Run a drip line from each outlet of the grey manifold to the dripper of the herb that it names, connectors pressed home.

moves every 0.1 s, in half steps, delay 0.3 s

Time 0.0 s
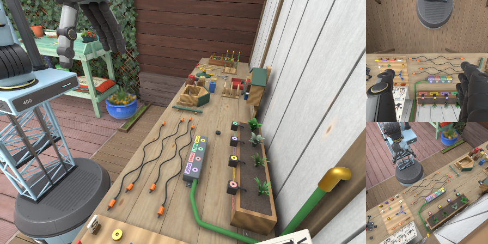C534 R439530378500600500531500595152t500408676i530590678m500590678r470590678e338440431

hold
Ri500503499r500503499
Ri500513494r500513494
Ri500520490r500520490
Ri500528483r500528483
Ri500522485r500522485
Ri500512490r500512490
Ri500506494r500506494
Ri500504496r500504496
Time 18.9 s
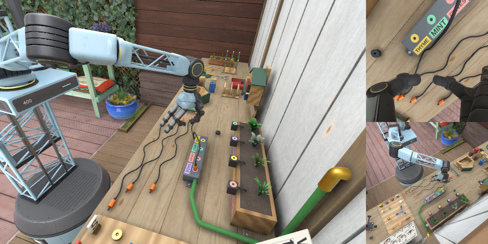C534 R514625435496600503410497457025t500474658i530625657m500523660r470625657e416534385

R512518526525506512500
R505512509512504505500
R502504504505502502500
hold
hold
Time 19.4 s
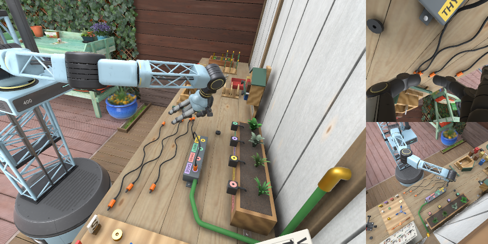C534 R520627450479591535407493463025t500474658i530625657m500523660r470625657e424550394

R497504499497508499500
R497508499492516498500
R495512498487524498500
R495516498486530499500
R495518498486532499500
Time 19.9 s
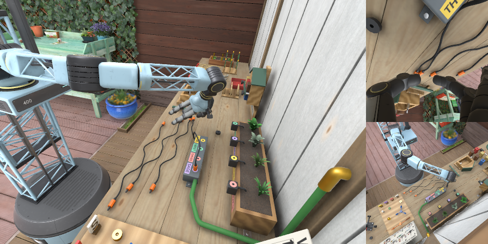C534 R520628451480591537406493467025t500474658i530625657m500523660r470625657e423550392

R496516500486532499500
R496516500486532499500
R496516500485532497500
R495518498485532497500
R496518500486530499500
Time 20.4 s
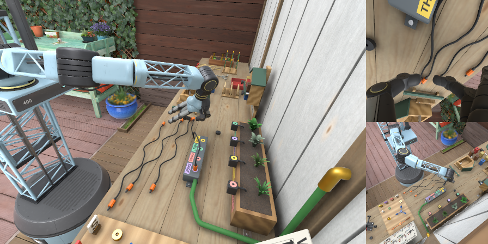C534 R519632450490595530401492492025t500474658i530625657m500523660r470625657e420545388

R496528500488522499500
R501540502494512501500
R511540499
R526532497
R537518501
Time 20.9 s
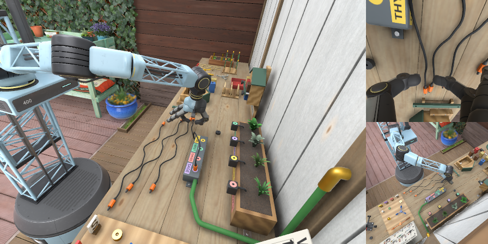C534 R518638450498598518402494520025t500474658i530625657m500523660r470625657e420539389

R545510503
R549502506
R548502508
R549500510
R549502510
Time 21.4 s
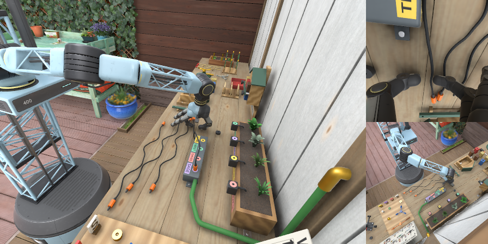C534 R525644450497598518402493520025t500474658i530625657m500523660r470625657e424546395

R550500509
R546498509
R529484507
R513468507
R501460511505500497500
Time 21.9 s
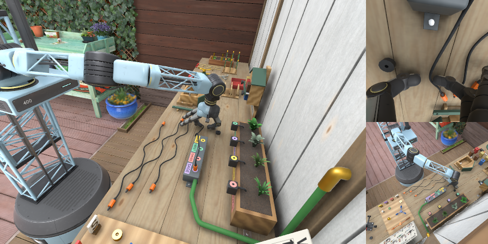C534 R538644452497598519402493520025t500474658i530625657m500523660r470625657e430554410

R494466519512500496500
R493476529518500495500
R493480538524500494500
R495486541527500495500
R497488536525500496500
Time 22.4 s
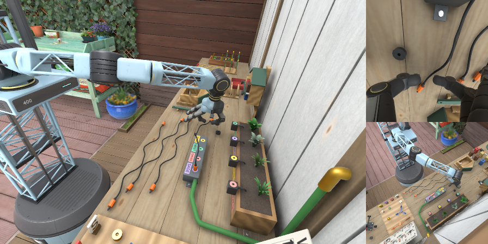C534 R542637456499597523402494520025t500474658i530625657m500523660r470625657e431552412

R496492527519500497500
R498494517512500498500
hold
hold
hold
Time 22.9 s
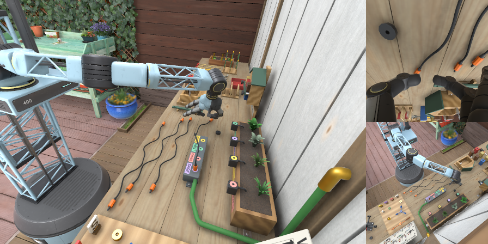C534 R541634465503592540402494519025t500474658i530625657m500523660r470625657e429554405

R505504502500510500500
R513508507501520502500
R519510510503530501500
R523514513503536501500
R524514510501538502500
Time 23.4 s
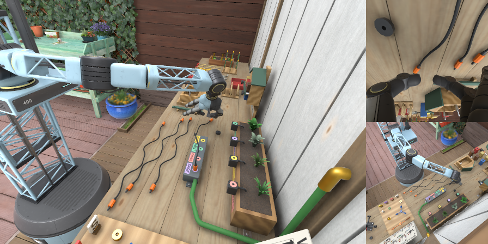C534 R541634466504591542402494521025t500474658i530625657m500523660r470625657e428555404

R523516513501538502500
R519530510500528500500
R512542505500518500500
R505542502
R500528500
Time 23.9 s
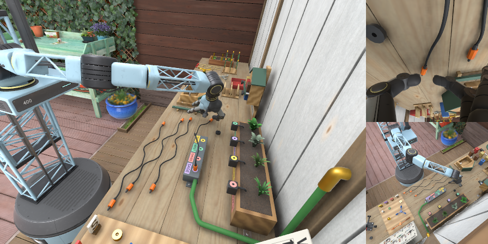C534 R547638470516590540415492552025t500474658i530625657m500523660r470625657e429554405

R499512498
hold
Rt500500501
hold
Rt500500501m500498500
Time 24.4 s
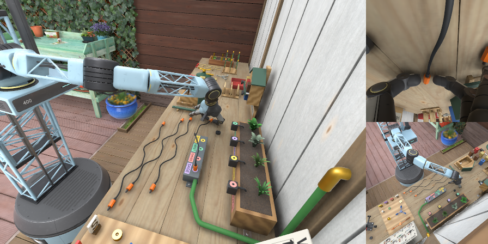C534 R548645470518590539418492557025t500475657i530625657m500523660r470625657e429557406

Rt500504501m500495500
Rm500495500
Rm500495500
Rt500503501m500495500
Rt500503501m500495500
Rm500495500
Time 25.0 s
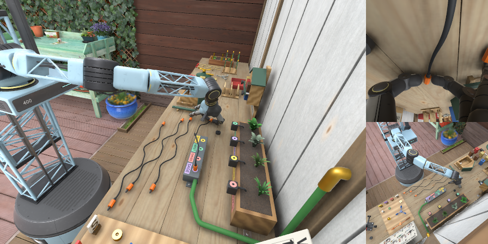C534 R549645470518590539418492557017t500478657i530625657m500519660r470625657e429557406

Rt500500501m500499500
Rt500506496i500496503m500487492r500497503
Rt500515491i500493506m500475482r500493506
Rt500521486i500493506m500467474r500493506
Ri500492506m500468476r500492506
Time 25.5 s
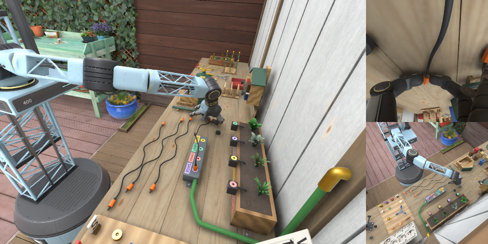C534 R549645470518590539418492557011t500480658i530625657m500515661r470625657e429557406

Rt500522486i500492506m500467475r500492506
Ri500492506r500492506
R500502500i500492506r500492505
R501490497497496499500r500492505
R502472487490492499500i500492506r500492505
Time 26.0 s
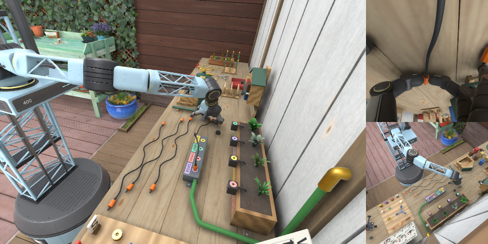C534 R548645470517590539418491556008t500481657i530618662m500513660r470614665e429558406

R503456464479480502500t500522485i500492505r500492505
R503446442467468506500t500520487i500492505m500469477r500492505
R505446429458460507500t500522485i500492505m500466474r500492504
R506446426453458505500i500492505r500494503
R503446426451458506500i500492505r500496502
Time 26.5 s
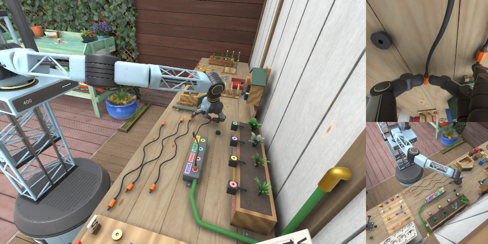C534 R549638463511595530411496546008t500482658i530608669m500513660r470604672e431553412

R503446426450458504500i500494503r500496502
R503450426450458500500
R502450424449460498500
R503452421450460495500i500498501
R508456423449462494500
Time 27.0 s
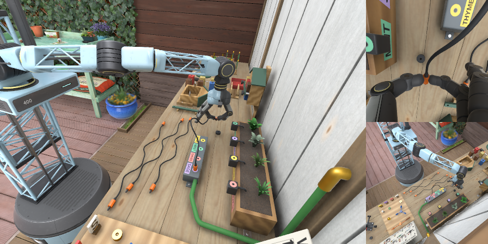C534 R550625443504600492401505509008t500482658i530597675m500513660r470596676e433546427

R511460419449462489500
R514462420450462488500
R515464419451462485500
R520468419452462483500
R522470418451464481500
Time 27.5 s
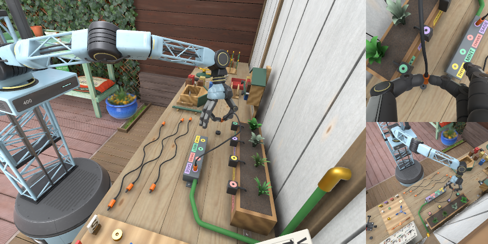C534 R552614424518589457403508475008t500482658i530596676m500513660r470595676e431534424

R522470418452464478500
R518474424454464477500
R515480435458466477500
R509496459470474482500
R505508479482484487500
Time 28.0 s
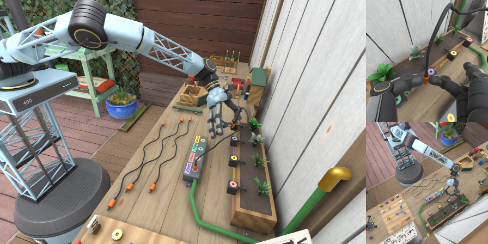C534 R558606402548560436418504443008t500482658i530596676m500513660r470595676e424519415

R501510493
R501504497496498497500t500519487i500498500m500470478r500498501
Rt500516490i500495502m500474483r500495502
Rt500513492i500494502m500479487r500494502
Rt500510494i500495502m500484491r500496501
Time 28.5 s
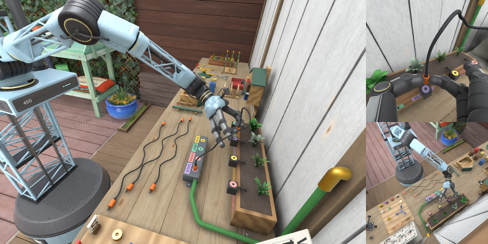C534 R561605395564541436429501430008t500482658i530595676m500513660r470595676e421514412

R496506502496500500500i500499500m500484490r500499500
R493514504491500500500i500502499r500503499
R496520505i500504498
R498520501r500504499
R500518500
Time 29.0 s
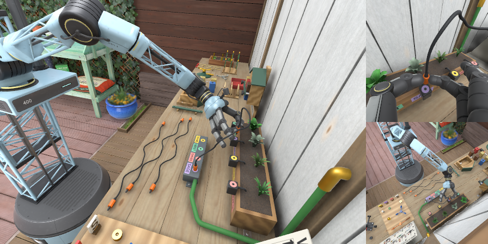C534 R560606395565540435429499429008t500481658i530590678m500513660r470590678e422515413

R500514500
R500508500
R500506500
R500506500
hold
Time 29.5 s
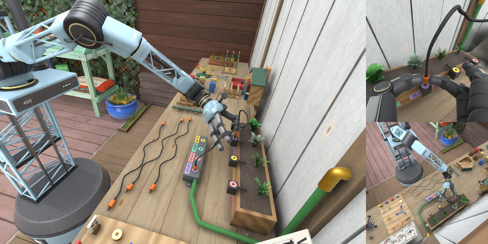C534 R560610395564538434429497430008t500481658i530593677m500513660r470594677e423518414

R498504501
hold
R500504500
hold
hold
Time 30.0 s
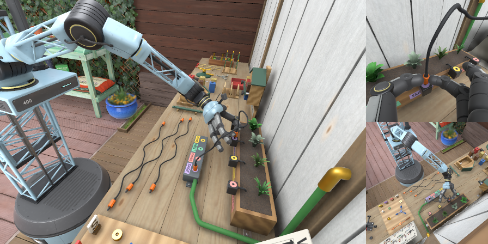C534 R560611395564538434429498430008t500481658i530593677m500513660r470594677e424519414

Rt500512493i500501500m500482490r500501499
Rt500511494m500484491
Rt500513492m500480488r500500499
Rt500516490m500475484
R500502500t500519488m500472481
R500504500t500521486m500470478
Rt500522484m500467474
R500506500
R500508500t500522484
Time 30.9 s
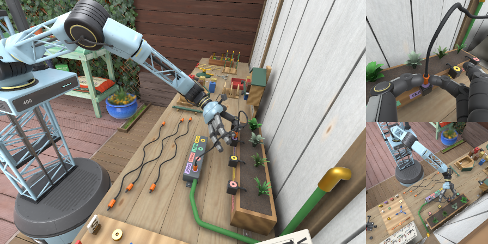C534 R560612395564538434429498430008t500481658i530594676m500513660r470594676e424519414

R500508500
R500508500
R500508500
R499510498
R499510498
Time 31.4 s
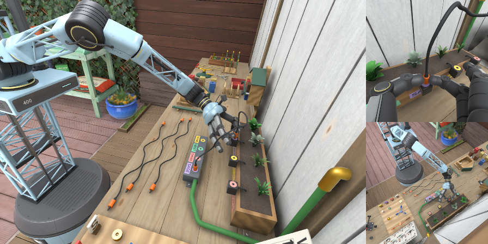C534 R560612395564538434429498430008t500482658i530594676m500513660r470594676e424520414

R500512500
R500514500
R500514500
R500516500
hold
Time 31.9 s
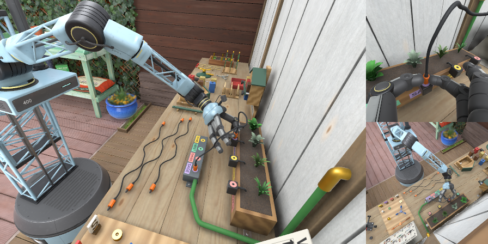C534 R560613395564538434429498430008t500482658i530594676m500513660r470594676e424520414

R497512499
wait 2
R500508500
R500502500
R498498501
R500496500
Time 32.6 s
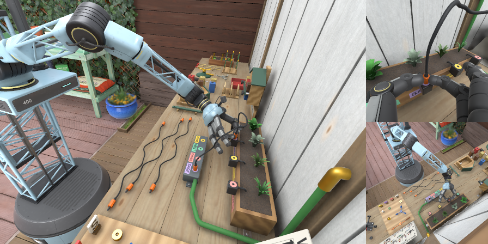C534 R560614395565538434429498430008t500482658i530594676m500513660r470594676e424521414

hold
Rt500521485m500468477
Rm500468476
Rt500522484m500467475
Rt500517489m500473482
Rt500506497m500490495
Rt500499500m500499500
Rm500501500
Rt500499500
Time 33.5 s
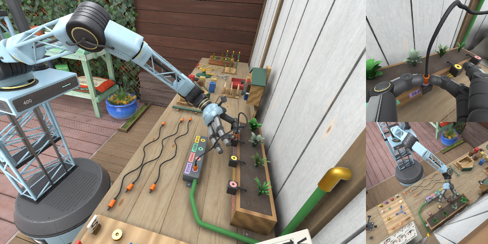C534 R560614395564538434429497430008t500482658i530594676m500513660r470594676e424520414

Rt500499500m500501500
R497500499t500497500i500502499m500503500r500502499
Rt500493500i500511494m500508499r500511495
Rt500491500i500519489m500509499r500517491
Rt500495500i500520488m500506499r500521488
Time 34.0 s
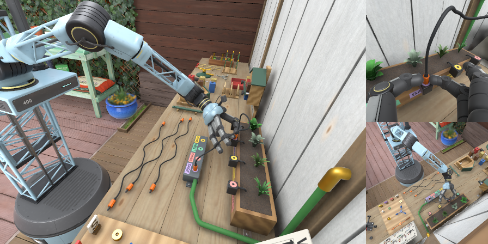C534 R560613395564538434429498430011t500480658i530594676m500514661r470594676e424520414

Rt500499500i500518488r500518487
Rt500502500i500513491r500513490
Ri500508494r500508493
Ri500504496r500505496
R498500501
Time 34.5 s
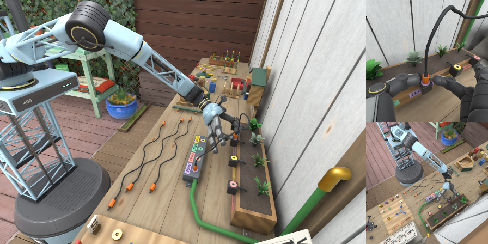C534 R560613395564538434429498430027t500473658i530618662m500523660r470618663e424520414

R491496509i500501499
R482488517500498504500i500503497
R462478530502490512500i500503497
R441474534503484523500i500505496
R423476526506476536500i500503497
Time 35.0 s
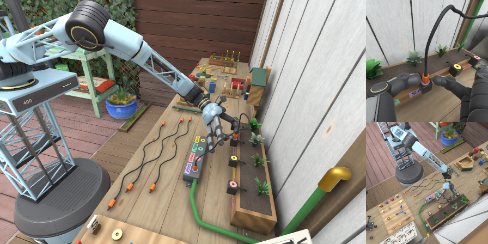C534 R559613396564538434429498430025t500475658i530620661m500523660r470624657e424519414

R415484512507470546500
R412490497505466552500i500505496e430416447
R411494491503466553500i500505496e435426460
R415502482503468551500e442440468
R420506478501470547500
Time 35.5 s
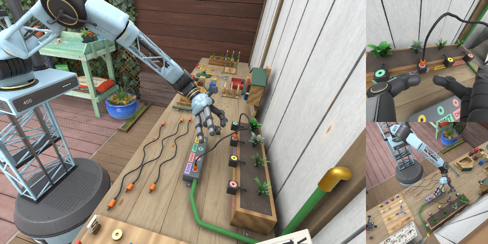C534 R542609402562558448447483417025t500475658i530620661m500523660r470624657e410496406

R424512468499470544500
R425516459498468542500
R429522449498468542500
R433524443498468542500
R438526440495466541500
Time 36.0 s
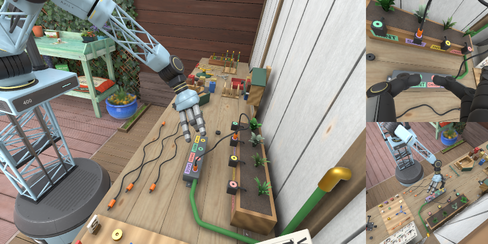C534 R522610398548579461478468408025t500475658i530625657m500523660r470624657e399486399

R439528438494464540500
R442530436495464537500
R444532435494464535500
R447532435494462535500
R447530435492460536500
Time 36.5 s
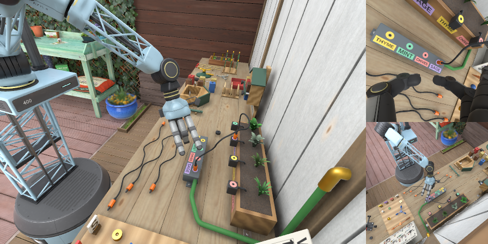C534 R503617383526592470523464410025t500475658i530625657m500523660r470624657e390490381

R449530435491458534500
R448530433489456535500
R450532436488454536500
R452532437488454536500
R461530448488454536500
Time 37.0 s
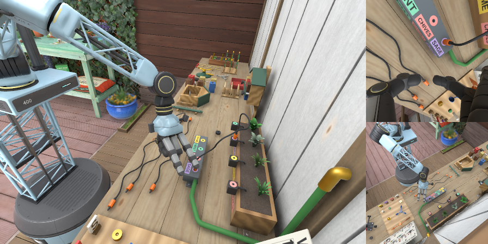C534 R491624368510595471559471425025t500475658i530625657m500523660r470624657e387496372

R469528460488458532500
R481526478490468524500
R491520491492478515500
R499512498496488509500
hold
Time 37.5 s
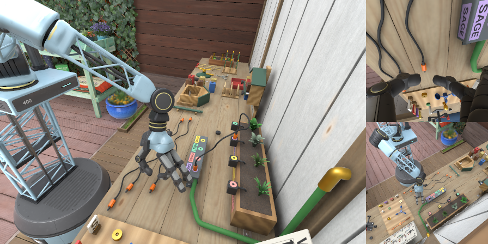C534 R479632353495592462590488459025t500475658i530625657m500523660r470624657e388502367

hold
hold
hold
R498514501
R498530501497502499500
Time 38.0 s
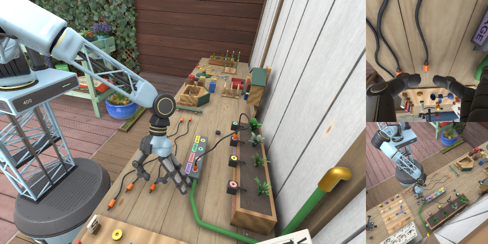C534 R478635352492591458595494469025t500475658i530625657m500523660r470624657e390505368

R499544503
R501546502
R501536502
R502522499
R500510500
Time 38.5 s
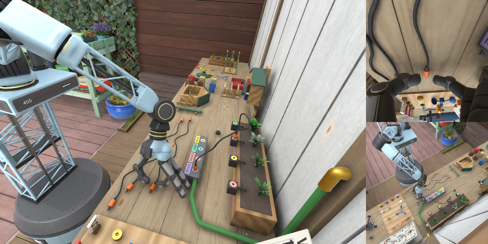C534 R478643352491590457594494468025t500475658i530625657m500523660r470624657e393509368

hold
hold
hold
Rt500502501m500497500
Rt500504501m500495500
hold
